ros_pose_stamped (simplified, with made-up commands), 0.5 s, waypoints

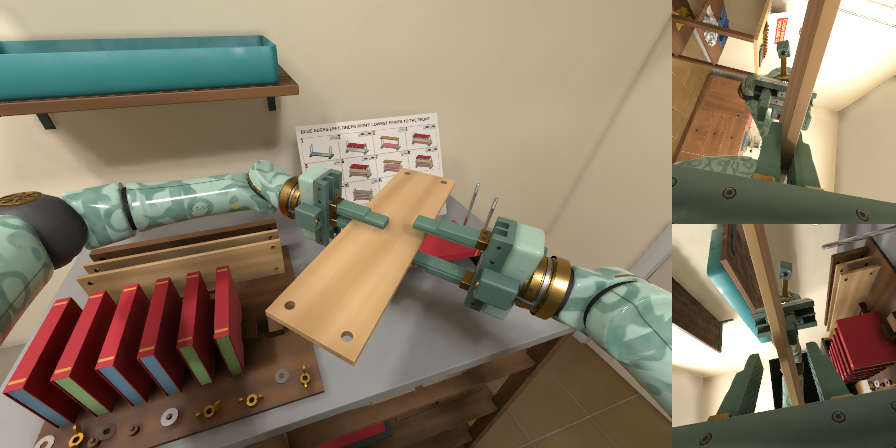R 464 9 267, 23 97 1, 0 1 -100, 46. L 481 68 266, -24 -97 0, 1 0 100, 8. Base. Head 18 37. Camera 159 27 512, 76 24 -60, 31 -95 0
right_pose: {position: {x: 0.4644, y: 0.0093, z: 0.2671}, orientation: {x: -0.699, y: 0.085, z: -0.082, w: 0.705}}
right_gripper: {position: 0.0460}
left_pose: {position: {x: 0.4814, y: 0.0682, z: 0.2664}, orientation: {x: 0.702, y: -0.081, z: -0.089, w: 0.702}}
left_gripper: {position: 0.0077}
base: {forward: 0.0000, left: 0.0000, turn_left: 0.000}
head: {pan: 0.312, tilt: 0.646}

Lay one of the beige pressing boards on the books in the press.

right_pose: {position: {x: 0.4644, y: 0.0096, z: 0.2659}, orientation: {x: -0.699, y: 0.085, z: -0.082, w: 0.705}}
right_gripper: {position: 0.0000}
left_pose: {position: {x: 0.4813, y: 0.0683, z: 0.2668}, orientation: {x: 0.701, y: -0.081, z: -0.089, w: 0.703}}
left_gripper: {position: 0.0000}
base: {forward: -0.0001, left: 0.0001, turn_left: 0.000}
head: {pan: 0.314, tilt: 0.646}
